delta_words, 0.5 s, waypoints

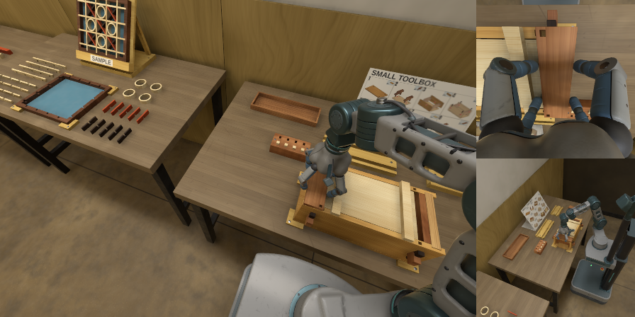R 259 581 341, 4 100 -2, -40 3 92, 91, tips 0 -55 157, 55 0 157, 0 55 157, -55 0 157. Base. Head 22 54. Camera 1544, 0 81 59, 100 0 0

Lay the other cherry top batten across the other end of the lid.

R right 3 up 5 near 1 tipnear 3 tipright 9 open 1t500499501i501500500m500501500r500500500 B500500500
